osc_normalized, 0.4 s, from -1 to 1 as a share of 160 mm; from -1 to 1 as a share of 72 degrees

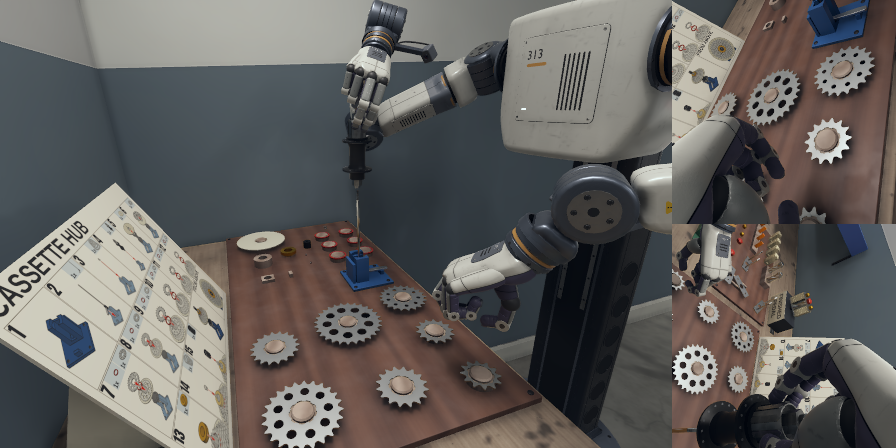R 476 -124 1162, 36 -11 -93, 42 91 5, 26, tips 15 25 124, 24 64 125, 6 68 125, -10 43 56, -22 42 51. L 464 172 902, 0 0 -100, -58 82 0, 10, tips 17 -29 106, 18 -65 107, 6 -43 74, -10 -40 66, -22 -39 59. Base. Camera 790 477 1210, -37 -87 -34, -91 40 -5

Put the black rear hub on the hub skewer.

[0.000, 0.004, -0.054, 0.000, 0.000, 0.000, 0.77, 0.000, 0.000, 0.000, 0.000, 0.000, 0.000, 0.000, 0.000, 0.000, 0.000, 0.000, 0.000, 0.000, 0.000, 0.000, 0.000, 0.000, 0.000, 0.000, 0.000, 0.000, 0.79, 0.000, 0.000, 0.000, 0.000, 0.000, 0.000, 0.000, 0.000, 0.000, 0.000, 0.000, 0.000, 0.000, 0.000, 0.000, 0.000, 0.000, 0.000]
